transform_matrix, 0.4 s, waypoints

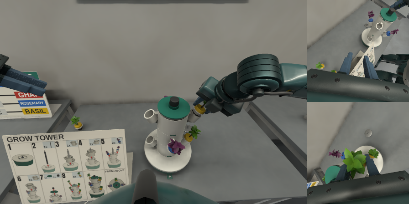R 415 -191 335, 50 10 -86, -51 -77 -38, 37. L 397 290 443, 30 -60 -74, -89 -46 1, 30. Base. Camera 113 -4 627, 75 -4 -66, -5 -100 0
right matrix: 0.700 -0.511 0.499 0.415 -0.632 -0.768 0.099 -0.191 0.333 -0.385 -0.861 0.335; gripper: 0.037
left matrix: 0.347 -0.889 0.299 0.397 -0.659 -0.458 -0.597 0.290 0.668 0.010 -0.744 0.443; gripper: 0.030
base: 0.000 0.000 0.000

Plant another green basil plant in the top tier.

right matrix: 0.700 -0.511 0.499 0.415 -0.632 -0.769 0.100 -0.184 0.332 -0.385 -0.861 0.321; gripper: 0.000
